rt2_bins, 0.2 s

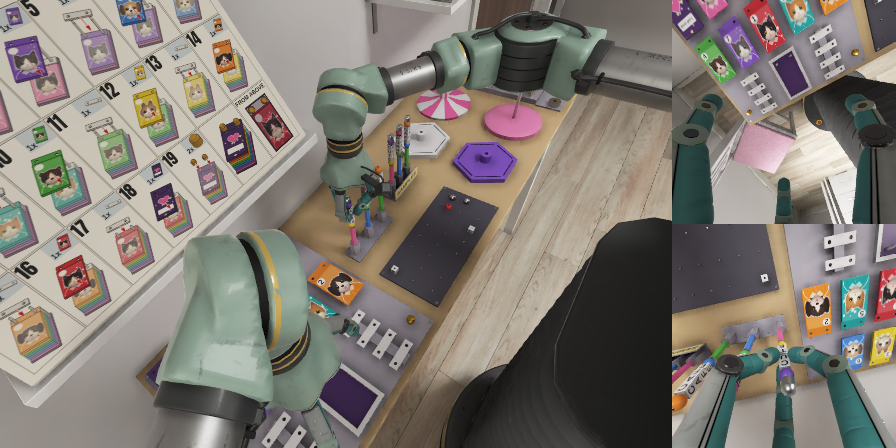R 597 -34 149, 0 10 -100, 67 74 8, 11, tips 0 -14 147, 12 7 147, -12 6 147. L 420 270 257, 0 0 -100, 0 -100 0, 142, tips 0 82 147, 71 -41 147, -71 -41 147. Camera 282 303 699, 45 -42 -79, -79 -59 -14

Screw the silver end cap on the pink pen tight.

0 128 128 128 128 128 128 230 128 125 129 131 130 129 125 130 129 128 128 128 128 128 128 0 128 128 128 128 128 128 128 128 128
